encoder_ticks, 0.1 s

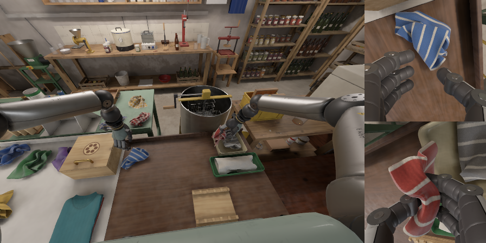R joints 93 49 -126 75 -42 27 -131, 602 -335 138, 8 38 -92, -25 -89 -39, 1, tips 0 -7 143, 23 6 144, 0 12 147, -23 5 144. L joints 95 40 -112 89 -71 4 -61, 561 263 184, -1 0 -100, 94 -34 -1, 30, tips 0 25 145, 23 -23 147, 0 -23 147, -23 -23 147. Torso joints 859. Base. Camera 136 -10 785, 68 -7 -73, -11 -99 0
3107,2610,619,2900,1573,2358,554,1,0,-7,143,23,6,144,0,12,147,-23,5,144,3129,2502,769,3066,1237,2098,1359,30,0,25,145,23,-23,147,0,-23,147,-23,-23,147,859,0,0,2048

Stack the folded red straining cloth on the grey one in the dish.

3072,2588,597,2788,1616,2490,444,0,0,0,140,23,4,144,0,3,144,-23,5,144,3130,2502,769,3066,1236,2099,1359,30,0,25,145,23,-23,147,0,-23,147,-23,-23,147,859,0,0,2048
